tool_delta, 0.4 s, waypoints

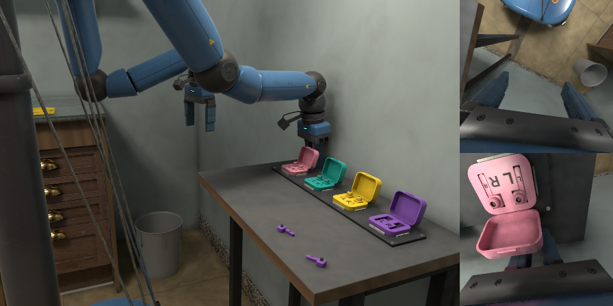R 248 342 1029, 13 99 5, -38 0 92, 22. L -93 263 1158, 0 100 0, -66 0 75, 94. Base. Camera 358, 0 29 96, 100 -1 0

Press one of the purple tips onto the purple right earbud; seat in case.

R500499501500500500478 L500500500 B500500500
